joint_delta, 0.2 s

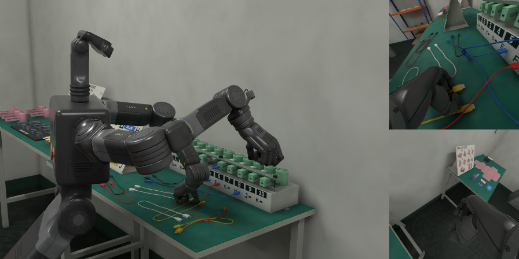R joints 130 76 -107 105 -104 86 -98, 472 -430 323, 14 25 -96, 65 -75 -10, 11, tips 17 29 107, 17 66 108, 6 43 74, -10 40 65, -21 39 60. L joints 86 3 -122 80 -95 100 32, 435 109 -3, 35 22 -91, 55 -84 1, 9, tips 17 -30 106, 18 -63 108, 7 -44 74, -10 -40 66, -21 -39 59. Torso joints 295. Base. Camera -180 -1666 776, 32 91 -25, 94 -33 1

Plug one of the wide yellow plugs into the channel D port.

Rt500500499i500500500m500500500r500500500l500500500 L497497498490502503496496t501498500i501505500m500500500r500500500l500500500 B500500500
